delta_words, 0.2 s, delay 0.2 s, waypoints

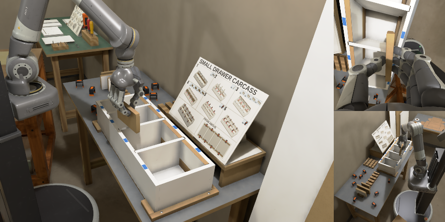R -128 586 1036, 2 100 2, -79 3 -61, 13, tips 0 -20 175, 30 17 178, 0 17 178, -30 17 178. Base. Camera 835, 2 50 87, 100 -5 0

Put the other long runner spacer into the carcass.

R right 12 down 6 near 62 cw 8 close 13t500511496i500494498m500494498r500494498 B499500500
